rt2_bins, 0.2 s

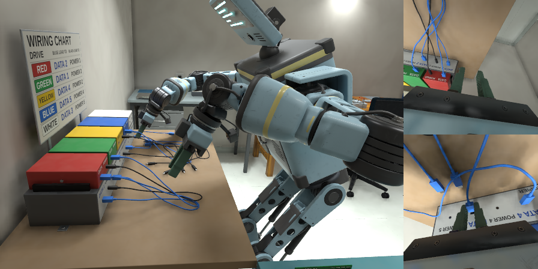R 612 -226 861, 50 0 -87, 1 100 0, 16. L 451 391 1003, 49 1 -87, 0 100 1, 28. Base. Camera 458 948 1288, -11 -93 -34, -99 10 5

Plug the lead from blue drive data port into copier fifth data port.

0 131 128 128 128 128 128 255 128 128 128 128 128 128 191 128 128 128
